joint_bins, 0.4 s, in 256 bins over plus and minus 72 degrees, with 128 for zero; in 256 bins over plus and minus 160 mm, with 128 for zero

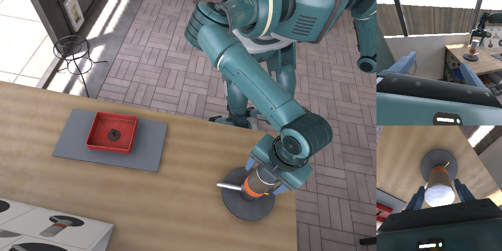R joints -55 131 53 72 -67 89 -102, 529 -396 950, 1 -1 -100, 89 45 0, 71. L joints 24 24 17 140 -109 78 -16, 423 183 1065, 72 -69 -7, -69 -69 -22, 110. Torso joints 268. Base. Camera 636 -658 1504, -46 21 -86, 32 95 6

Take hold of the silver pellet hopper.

132 129 122 129 132 125 114 73 128 128 128 128 128 128 128 255 128 128 128 128
